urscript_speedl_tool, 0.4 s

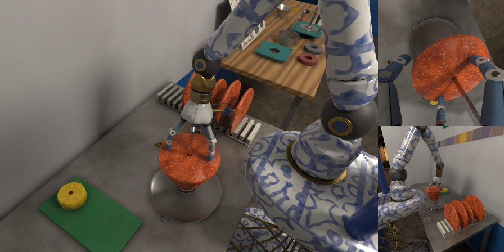R 50 567 484, -7 96 -26, -27 -27 -92, 127, tips 0 -74 147, 61 35 147, -61 36 147. Base. Camera 767, 5 71 70, 100 -7 0

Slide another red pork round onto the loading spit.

speedl(in_tool([-0.001, -0.104, -0.133, 0.01, -0.02, 0.13]), a=5)
rq_move(65)
set_thumb([0.000, 0.030, 0.000])
set_index([-0.025, -0.013, -0.001])
set_middle([0.017, -0.010, -0.003])
set_base([0.000, 0.000, 0.000])
